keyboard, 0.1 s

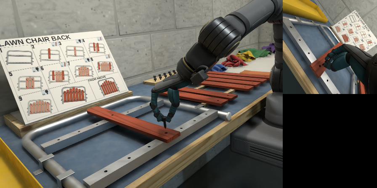R 35 207 512, -9 99 5, -85 -10 52, 8, tips 13 30 104, 20 49 105, 5 51 105. Base. Camera 289, -3 27 96, 100 10 0

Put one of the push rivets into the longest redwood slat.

> f2 x8
